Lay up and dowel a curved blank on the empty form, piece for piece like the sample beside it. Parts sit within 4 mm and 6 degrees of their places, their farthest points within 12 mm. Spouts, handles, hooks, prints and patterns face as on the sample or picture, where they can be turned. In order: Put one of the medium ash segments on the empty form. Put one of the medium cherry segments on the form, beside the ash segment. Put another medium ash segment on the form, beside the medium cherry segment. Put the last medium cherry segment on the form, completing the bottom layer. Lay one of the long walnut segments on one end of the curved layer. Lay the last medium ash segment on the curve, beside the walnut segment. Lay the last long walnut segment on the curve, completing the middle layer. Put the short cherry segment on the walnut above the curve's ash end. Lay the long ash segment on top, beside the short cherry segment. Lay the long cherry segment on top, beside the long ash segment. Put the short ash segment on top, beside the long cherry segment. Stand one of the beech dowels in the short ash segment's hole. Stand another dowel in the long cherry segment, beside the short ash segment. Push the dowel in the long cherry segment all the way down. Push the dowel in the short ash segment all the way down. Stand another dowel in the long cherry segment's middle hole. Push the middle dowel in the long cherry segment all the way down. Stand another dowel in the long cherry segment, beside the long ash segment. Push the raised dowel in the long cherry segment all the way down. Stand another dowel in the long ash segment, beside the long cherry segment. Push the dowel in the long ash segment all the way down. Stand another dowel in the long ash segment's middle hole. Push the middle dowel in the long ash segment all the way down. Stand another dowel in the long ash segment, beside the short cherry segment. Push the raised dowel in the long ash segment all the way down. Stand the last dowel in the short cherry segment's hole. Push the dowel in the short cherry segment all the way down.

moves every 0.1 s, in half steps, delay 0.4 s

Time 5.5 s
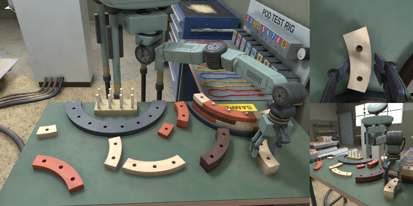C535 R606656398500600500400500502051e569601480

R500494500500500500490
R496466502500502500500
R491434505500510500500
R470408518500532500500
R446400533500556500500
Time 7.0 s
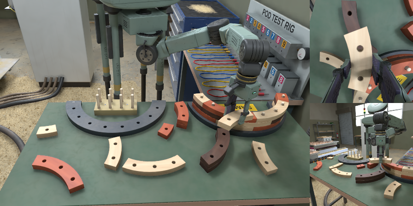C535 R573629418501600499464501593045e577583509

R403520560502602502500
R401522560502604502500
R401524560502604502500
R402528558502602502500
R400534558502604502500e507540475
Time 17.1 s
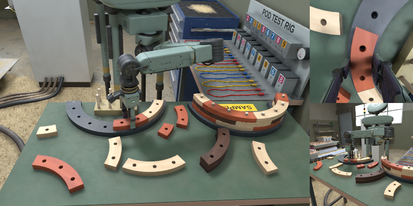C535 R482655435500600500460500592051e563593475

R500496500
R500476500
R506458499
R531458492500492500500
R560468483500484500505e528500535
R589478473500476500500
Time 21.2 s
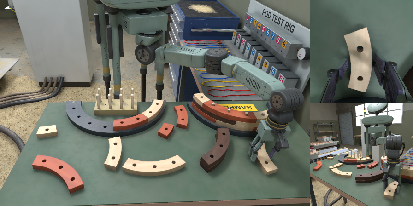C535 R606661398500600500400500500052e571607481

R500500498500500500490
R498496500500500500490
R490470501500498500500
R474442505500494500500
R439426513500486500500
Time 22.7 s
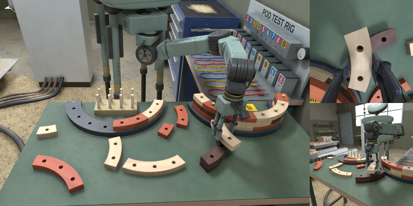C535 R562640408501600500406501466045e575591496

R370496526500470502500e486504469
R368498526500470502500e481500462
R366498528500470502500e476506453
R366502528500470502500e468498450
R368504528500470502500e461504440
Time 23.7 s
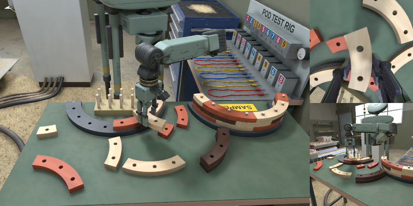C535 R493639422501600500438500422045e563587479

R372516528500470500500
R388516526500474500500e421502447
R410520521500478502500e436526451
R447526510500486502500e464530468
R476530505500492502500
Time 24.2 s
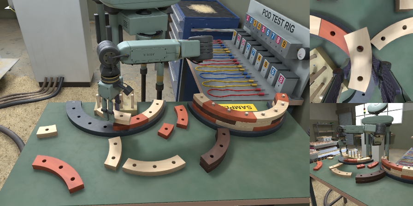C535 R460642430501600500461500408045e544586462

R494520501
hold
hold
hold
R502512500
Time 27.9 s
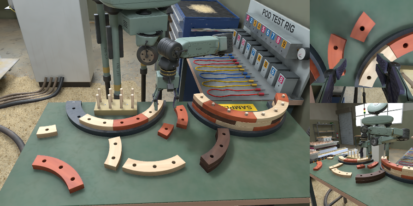C535 R524645452499600500400499495068e585600520

R506508501
hold
hold
R500520498498502500500
R498540498498504500500
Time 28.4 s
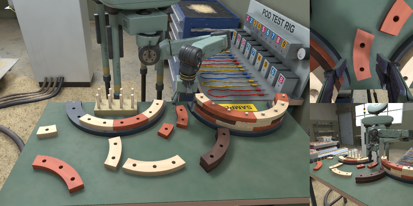C535 R538652455500600500400500497068e586602531

R500546500
R500538500500502500460
R500522500500500500460
R500506500500500500460
R498500500500500500460
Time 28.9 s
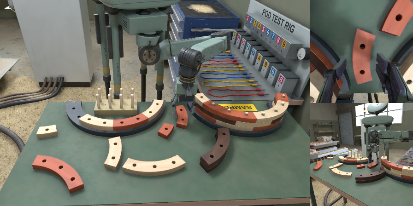C535 R538657455500600500400500499068e587605531

R500498500500500500460
R500500500500500500460
R500500500500500500490
R500500500500500500490
R498494500500500500490
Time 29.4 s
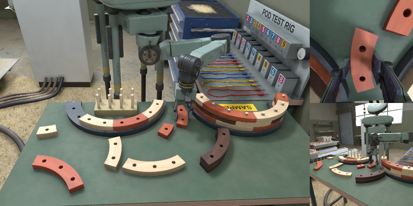C535 R538661455500600500400500499047e587607531

R492466501500506500500
R480434500500514500500
R447414498500532500500
R413410498500552500500
R389420497502570500500
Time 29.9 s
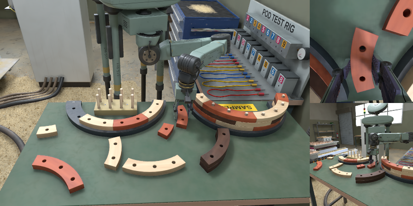C535 R538660455500600500400500499046e587606531

R377434499502578500500
R371448498500580500500
R367454498500582502500
R365462498500584502500e438484369
R363470499500586502500
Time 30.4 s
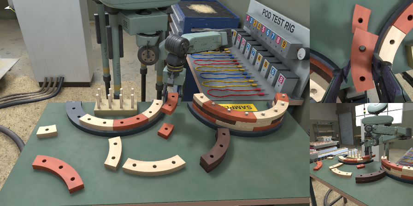C535 R518639455500600500408500540046e582595513

R363478499500586500500
R359482497500586500500
R359490497500586502500
R359496497500588502500
R359504497500588502500
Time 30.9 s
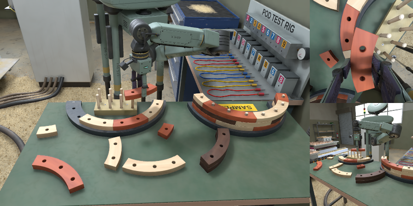C535 R484629455500600500460500592046e564589479

R361514497500586502500
R363530499500584502500
R373546497498578502500
R393566497498568502500
R423578497500548502500
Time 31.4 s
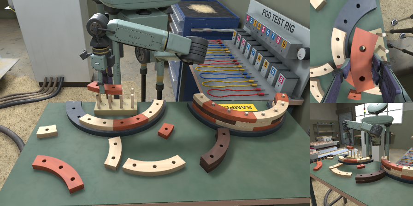C535 R447627454501600500537499593046e531589454

R457578497500528502500e465554480
R485560494e493540489
R500534496
hold
R502502500500500500500
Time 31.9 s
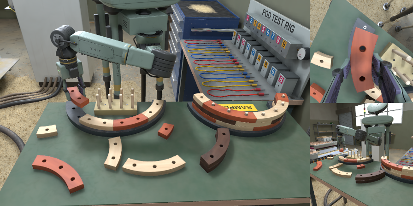C535 R420642454501600501582499557046e508599445

hold
R500504498
R502512498
R502522498
R504524498
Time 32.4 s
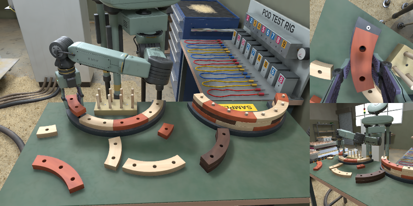C535 R420648454500600500583500555046e508602444

R502522498
R502518498
R502514496
R502508498500500502500
R500502500500500502516
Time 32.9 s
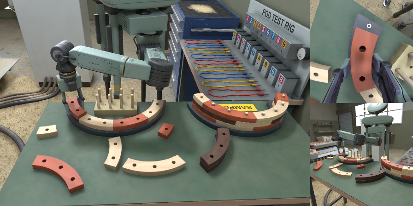C535 R420653453500600500583500555046e509604444

R500502500
hold
hold
hold
hold
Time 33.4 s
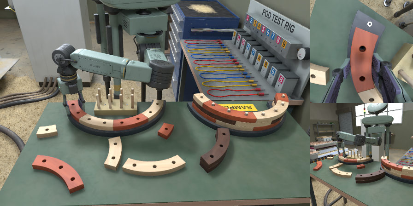C535 R420655453499600500583500555051e510605444

R500494500
R502466500
R506434497500498500500
R525408491500490500500
R548398484500480498505
R577410474500470498500
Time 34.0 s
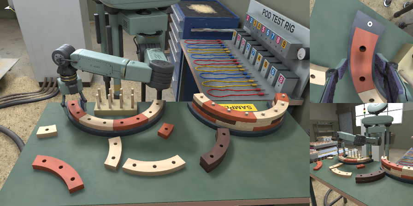C535 R420654453499600500583500555062e510604444

R601428466500462500500e596452541
R616452462500456500500e611454553
R622468459502452498500e608468557
R622482459502452498500
R626490457502450498500
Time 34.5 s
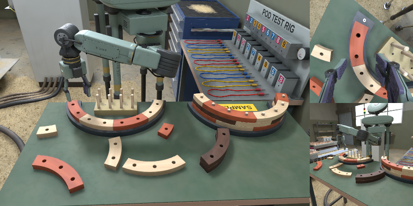C535 R432632449499600500573500568067e523592450

R628496458500452498500
R624500459500452498500
R628506456500450498500
R626510457500450500500
R626514459500452500500
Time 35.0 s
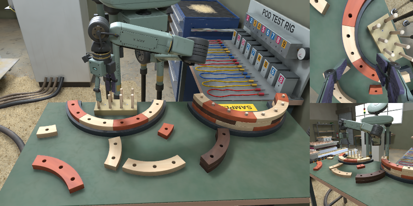C535 R464625438499600501538500593067e550589465

R624516459500452498500e549486569
R626518457500450498500e541478570
R624518459500452498500
R624524459500452498500
R624526457500452498500
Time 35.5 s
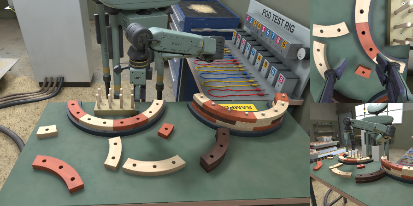C535 R497627427499600500495500600067e567591482

R624528457500452498500
R622530459498452498500
R620534457498452498500
R618536459498454498500
R606538463500458498500
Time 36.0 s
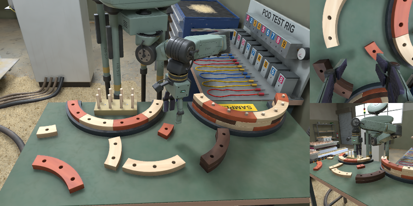C535 R529633416499600501453499588067e574592493

R595538466500462498500
R567534474498474498500
R546528480498482498500
R521518489
R505506495
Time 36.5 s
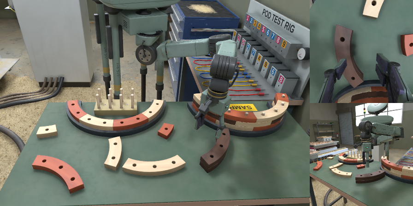C535 R560642406499600501421499562067e576597493

R498500498500500498500
hold
R498500500500500500500
R500504500
R500520500
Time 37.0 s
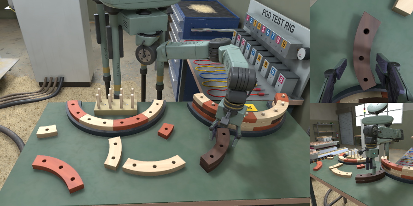C535 R568647403500600500415500552067e576599492

R500538500
R500544500
R500536500500500500460
R500520500500500500460
R500508500500498500460
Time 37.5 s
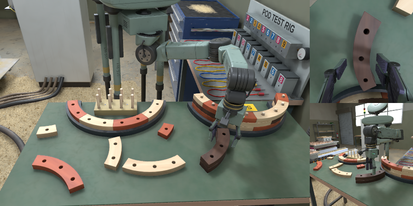C535 R568649403500600500415500552067e577601492

R500502500500498500460
R500500500500500500460
R500500500500500500490
R500500500500500500490
R500500500500500500490
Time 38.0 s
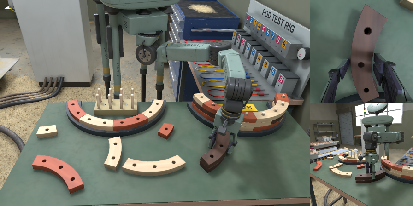C535 R568656403500600500414500552048e577603492

R500494500
R498468502
R495434505
R483400512500502500500
R466386522
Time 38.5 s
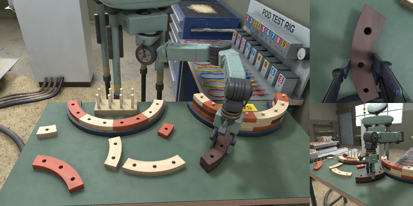C535 R568656403500600500414500552046e577603492

R444396539500504500500
R424412554500504500500
R409442567500504500500
R402466572502506502500
R394490575502506502500
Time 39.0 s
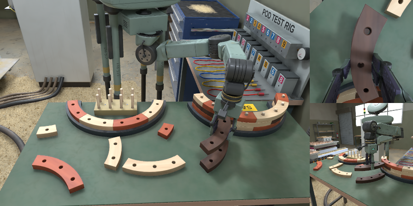C535 R563635406500600500415500553046e575591495

R392506576502506502500
R393520578
R395530577500504502500
R396540575500504502500
R402546570502504502500
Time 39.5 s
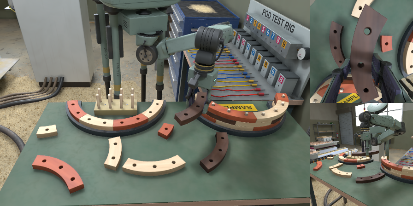C535 R539624424501600499418501557046e576584505

R407550566e503524475
R420552556e508542465
R446548537e504536469
R468540522
R483524510
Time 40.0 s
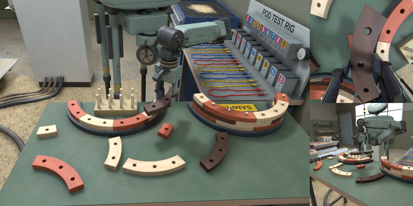C535 R512633443501600499420501559046e576584505

R493510505500500502500
hold
hold
R500510500
R500522500
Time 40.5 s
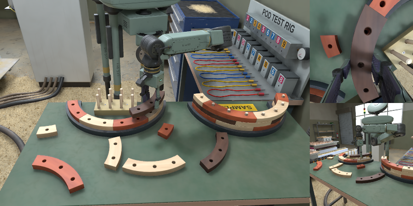C535 R502643451500600500420500559046e577589501

R500526500
R500522500
R500516498
R500512498
R500508500
